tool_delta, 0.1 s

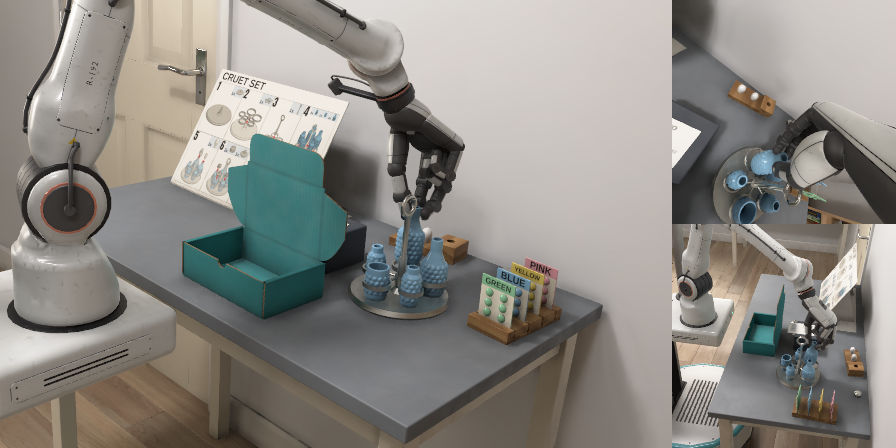R 172 438 1300, 2 97 -25, 80 14 59, 11, tips 20 49 176, 34 79 178, 9 81 177, -14 61 80, -31 59 72. Base. Camera 1388, 3 35 94, 100 -8 0

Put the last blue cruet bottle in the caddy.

R501500500500500500489t502509497i498494498m500497499r500500500l501499500 B500500500
